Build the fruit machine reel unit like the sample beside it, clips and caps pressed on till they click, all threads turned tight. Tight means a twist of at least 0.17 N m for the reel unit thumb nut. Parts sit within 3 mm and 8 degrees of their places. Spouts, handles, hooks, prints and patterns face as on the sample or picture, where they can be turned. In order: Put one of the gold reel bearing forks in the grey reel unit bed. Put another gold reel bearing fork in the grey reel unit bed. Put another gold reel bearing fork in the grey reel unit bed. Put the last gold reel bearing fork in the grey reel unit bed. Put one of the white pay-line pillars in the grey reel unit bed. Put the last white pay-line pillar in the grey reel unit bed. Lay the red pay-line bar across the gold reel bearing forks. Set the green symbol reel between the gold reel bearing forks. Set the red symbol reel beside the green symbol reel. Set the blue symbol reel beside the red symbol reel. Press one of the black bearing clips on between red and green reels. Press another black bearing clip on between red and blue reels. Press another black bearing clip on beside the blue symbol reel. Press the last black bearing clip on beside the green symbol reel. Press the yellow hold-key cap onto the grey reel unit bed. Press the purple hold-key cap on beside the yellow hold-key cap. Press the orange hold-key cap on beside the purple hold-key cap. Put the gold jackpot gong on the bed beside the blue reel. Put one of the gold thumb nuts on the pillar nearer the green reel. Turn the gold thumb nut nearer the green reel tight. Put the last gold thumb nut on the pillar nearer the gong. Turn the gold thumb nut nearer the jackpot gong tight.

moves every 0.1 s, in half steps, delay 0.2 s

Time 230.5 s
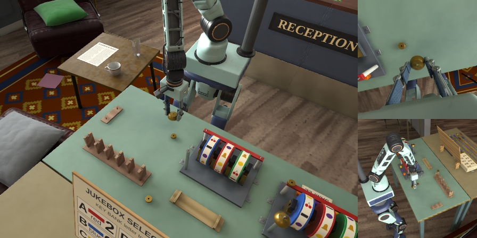C550 R505691419500600500416500554047e502547465

R523446407e500506478
R522448405e498510473
R523448407e498512468
R524446404e500512463
R521448407498500501500e501514459
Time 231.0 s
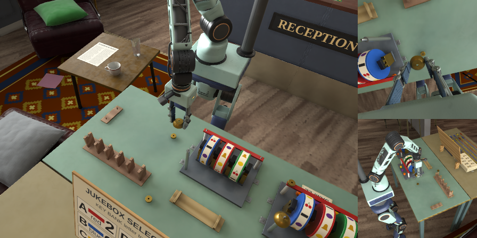C550 R511676394501600501416500554047e503549459

R522450405e498518453
R524460404e497526445
R521476409
R514510434
R508540467
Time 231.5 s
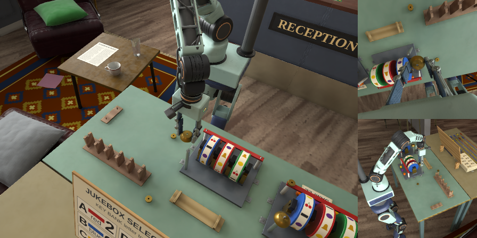C550 R517664368501600501416500554047e503555445

R503540490
R499524498
R499512503
R501504502
hold
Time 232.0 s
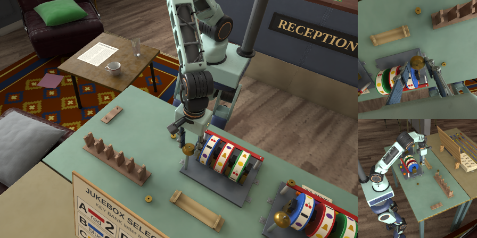C550 R518671364500600500416500554047e502559439

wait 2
R498504501
R496506502
R498508501
R500508500
R500508500
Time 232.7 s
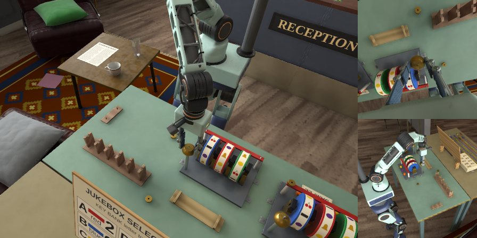C550 R518672364500600500416500554047e502559439

R500508500
R500508500
R500510500
hold
hold
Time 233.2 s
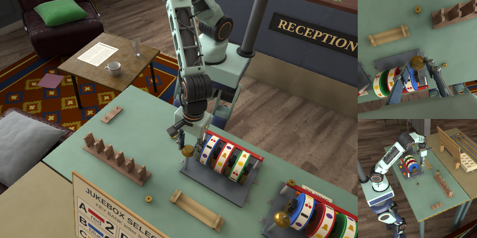C550 R517675364500600500416500554047e501560438

hold
R500506500
R500510500
R500508500
R501502502498500501515
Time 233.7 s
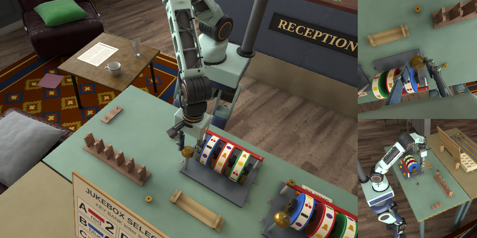C550 R517676364500600500416500554047e501561437

hold
R500500500500500500500
hold
R499498498
R500486500
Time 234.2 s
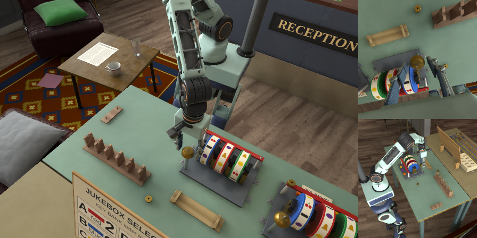C550 R517677364500600499416501554062e501561437

R498474496500500500480
R483464485500496500500e492500507
R466464470500492500500e483512500
R444488453500488500500e475534480
R430520440500486500500e469556461
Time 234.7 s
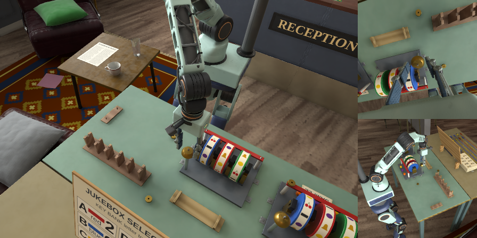C550 R514670361500600499414501551042e500561439

R423542432500484500500e467570451
R423548432500484500500e471576449
R426550435501484502500e477580449
R430554438499484503500
R436568444499486503500
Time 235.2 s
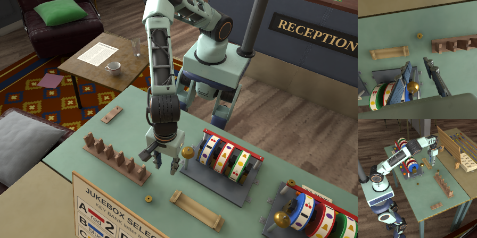C550 R494679344501600501408501538042e492580426

R447580455498488501500
R468576470
R485564484
R496544495497498503500
R499526498
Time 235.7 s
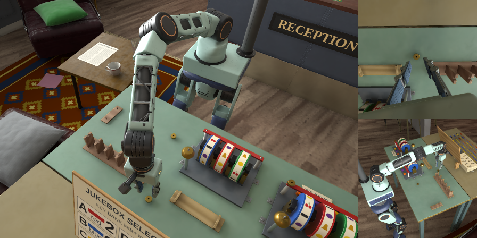C550 R483697334501600501405501531042e491599416

R500510500
R500502500
hold
hold
hold
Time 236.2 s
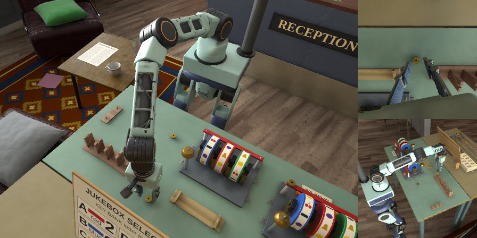C550 R483701334500600500405500530042e491600416

R502502499500496500500
R502504499500490500500
R503508497499482498500
R503512497499474498500
R501518497500472500500e494522496
R501522497500476500500
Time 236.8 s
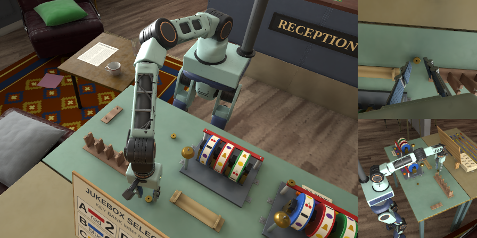C550 R483702334500600500402500517042e491602415

R501522497
R500520500500496500500
hold
R500504500
hold
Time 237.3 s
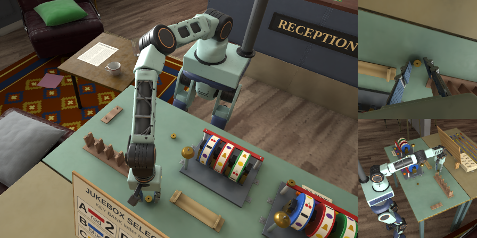C550 R483707333500600500400500506042e490606414

R500500500500500500460
R500500500500500500460
R500498500500500500461
hold
R500500500
hold
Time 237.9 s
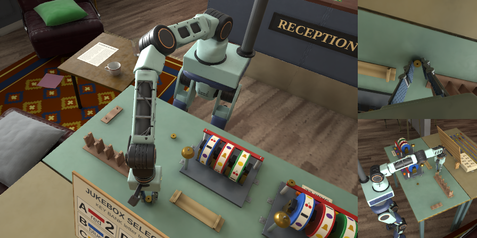C550 R483707333500600500400500506024e490606414

hold
hold
R500488500
R500474500
R500452500
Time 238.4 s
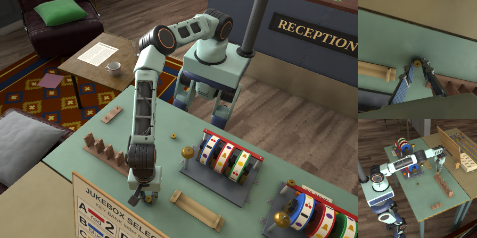C550 R483707333500600500400500506023e490605415

R500432500
R500410500
R503396501e506452515
R512392504502496499500e509450518
R530398510502492499500e512446519
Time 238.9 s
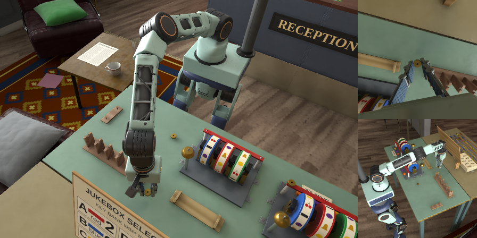C550 R484687333500600500400500506023e491595418

R559420517500484500500
R581446525500476500500
R595472533502472499500
R602488534502470499500
R606496533502468499500e516470513
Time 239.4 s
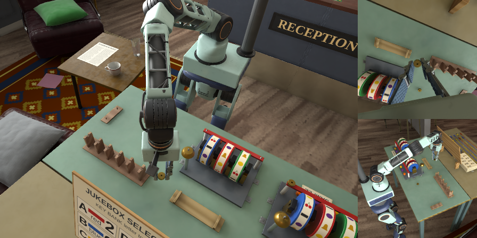C550 R500668339500600500401500489023e495579424

R606496533501468497500e516476508
R606498533501470497500e519476505
R607498534500470500500e522478502
R604498533500470500500
R604498533502468499500
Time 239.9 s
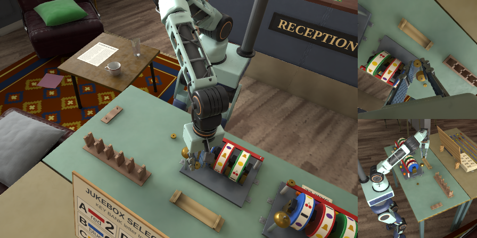C550 R529667347499600500408499461023e501571426

R604498533501468497500
R604498533501470497500
R604498533500470500500
R604498533500470500500e536498481
R604500533500470500500e534504478
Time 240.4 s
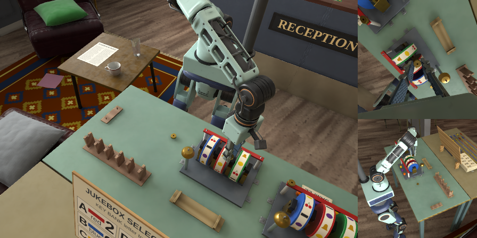C550 R558667356499600500423500436023e510567423

R602508534502470499500
R596528530501472497500
R585548528499474498500
R552560518499484498500
R525558509499492498500
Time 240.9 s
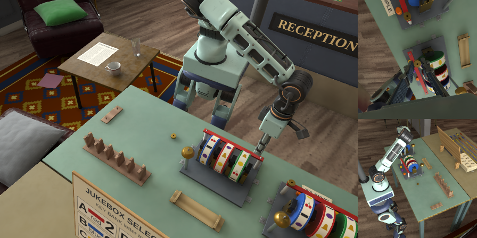C550 R584672365499600500443500418023e521570416

R507544501
R502526499500500500500
R500510500
R500502500
hold
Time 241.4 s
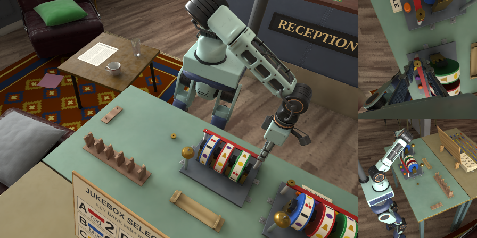C550 R587682366499600500446500416023e524574412

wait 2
R501502502
R502504504499500498500
R501506502e493506499
R500506500e495506498
R500508500e498506496
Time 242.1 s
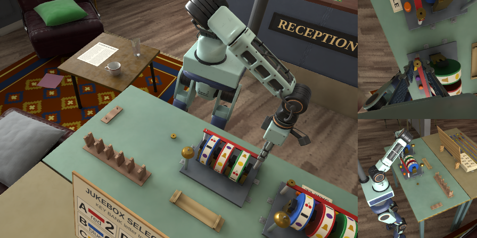C550 R588683366500600500446500416023e523575411

R500508500
hold
hold
hold
hold
R498500501500544500500
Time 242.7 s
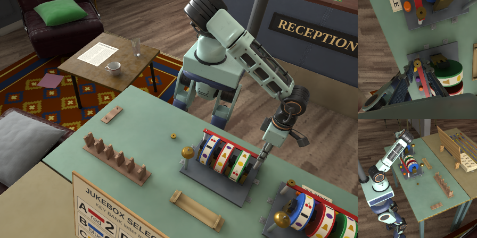C550 R588685366500600500446500416023e523576411

R498500501501590502500
R498500501501608502500e531472511
R498500501501608502500
R498500501501608502500
R498500501501608502500e531476513
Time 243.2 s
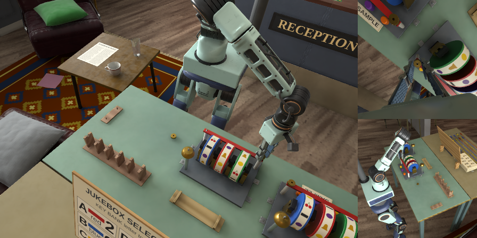C550 R588685366500600500404500473023e529570413

R498500501501610502500
R498500501501608502500
R498500501501608502500e533480512
R498500501501606502500
R498502501501608502500
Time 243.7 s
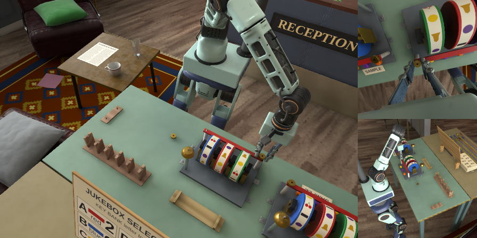C550 R588685366500600499426501568023e538564417

R498502501501608502500
R498502501501608502500e532490511
R498502501501602502500
R498502501503562501500
hold
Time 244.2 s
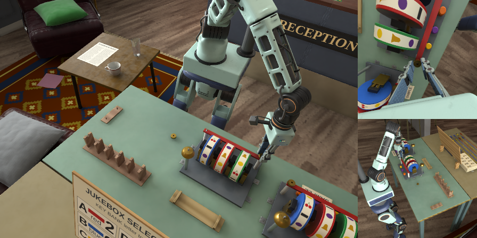C550 R588685366501600499516501599023e547559421

hold
R497500499501500502500
hold
hold
R497500499500500500510
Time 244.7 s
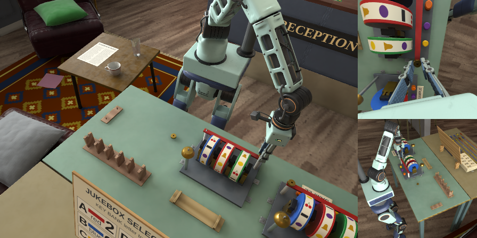C550 R588685366500600499526501597023e548559421

R497500499500500500509
hold
hold
R503500501502492499500
R503500501502452499500
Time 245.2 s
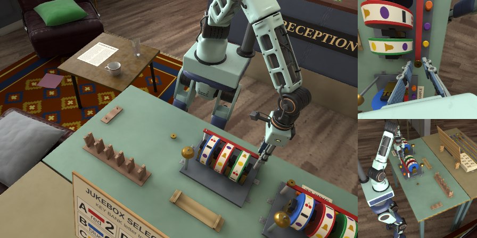C550 R587685366500600499526501596033e548559421

R502502499500412500500
R502500499500394500500e466514486
R500500500500390500500
R500500500499390498500
R500500500499386498500e462520485
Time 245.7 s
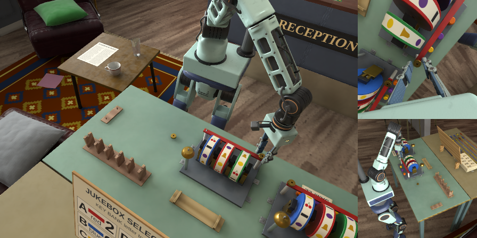C550 R587685366500600500454500589033e541562418

R500500500500388500500
R500500500500388500500
R502500499500390500500e464526485
R500500500500388500500
R500500500500388500500
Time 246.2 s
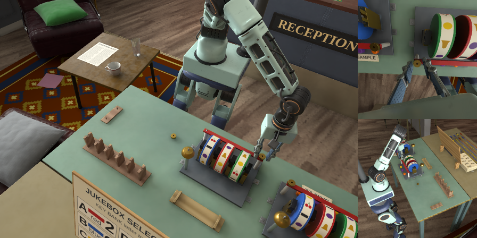C550 R588685366500600500400500505033e532568414

R502500499500390500500e466530486
R502500499500390500500
R499500498500390500500
R500500500500390500500e471532488
R501500502500388500500
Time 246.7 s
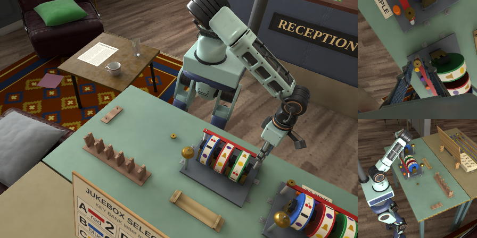C550 R588685366500600499445499417033e524575411

R500500500500390500500
R500500500500390500500e477532490
R500500500500388500500
R500502500500388500500
R500500500500388500500e481532490
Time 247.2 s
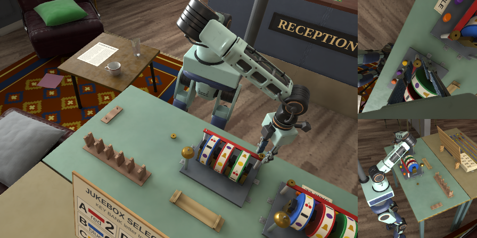C550 R587685366500600500544500410033e517584408

R500500500500388500500
R499500498499390498500e484532492
R502500499499390498500
R501500502500388500500e488532492
R500500500498398501500
